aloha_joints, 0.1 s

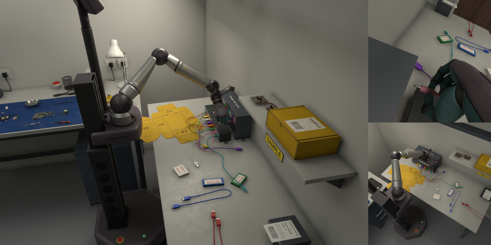R joints -36 58 -46 80 -3 47 112, 651 -41 955, 26 -3 -96, -9 -100 0, 0, tips 18 36 105, 19 55 107, 6 45 63, -10 43 56, -22 42 51. Torso joints 726. Base. Camera 201 -1341 1819, 13 84 -53, 98 -17 -4
[-0.622, 1.017, -0.794, 1.399, -0.052, 0.821, 1.946, 0.00, 0.018, 0.036, 0.105, 0.019, 0.055, 0.107, 0.006, 0.045, 0.063, -0.010, 0.043, 0.056, -0.022, 0.042, 0.051, 0.726, 0.000, 0.000, 0.000]

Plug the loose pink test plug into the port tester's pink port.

[-0.619, 1.016, -0.795, 1.401, -0.053, 0.818, 1.944, 0.00, 0.020, 0.049, 0.099, 0.022, 0.042, 0.098, 0.006, 0.045, 0.063, -0.010, 0.043, 0.056, -0.022, 0.042, 0.051, 0.726, 0.000, 0.000, 0.000]
